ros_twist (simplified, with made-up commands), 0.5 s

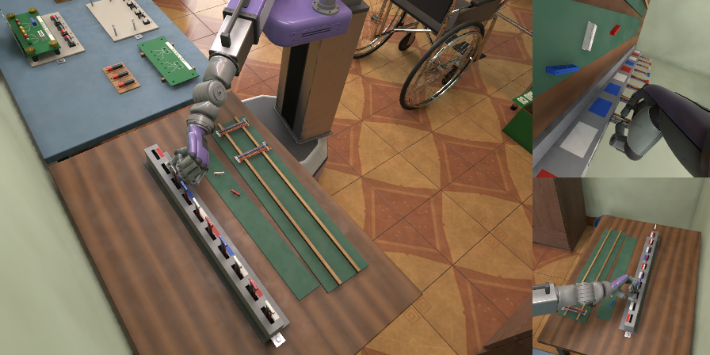R 591 561 871, 89 18 -41, -20 98 0, 0, tips 17 33 104, 18 61 104, 7 35 81, -8 31 73, -18 31 66. Base. Camera 651 1084 1593, -30 -50 -81, -90 43 7

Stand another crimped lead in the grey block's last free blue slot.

twist: {linear: {x: 0.000, y: 0.000, z: -0.002}, angular: {x: 0.00, y: 0.00, z: 0.00}}
gripper: {position: 0.004}
thumb: {thumb_x: 0.000, thumb_y: -0.007, thumb_z: 0.001}
index: {index_x: -0.001, index_y: 0.011, index_z: 0.002}
middle: {middle_x: 0.000, middle_y: 0.000, middle_z: 0.000}
ring: {ring_x: 0.000, ring_y: 0.000, ring_z: 0.003}
little: {little_x: -0.001, little_y: 0.000, little_z: 0.002}
cmd_vel: {linear: {x: 0.000, y: 0.000}, angular: {z: 0.000}}
